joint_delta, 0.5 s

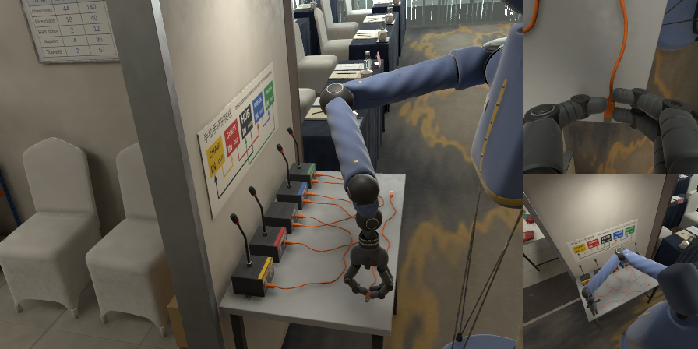R joints 83 -8 -109 97 -68 -10 20, 521 300 51, 0 8 -100, -99 10 0, 5, tips 0 -16 159, 15 11 161, -15 13 160. Torso joints 828. Base. Camera 530 1491 1085, 21 -87 -45, -98 -18 -10

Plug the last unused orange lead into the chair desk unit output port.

R501531521474478503655495t500517489i500486491m500485492 B500500500
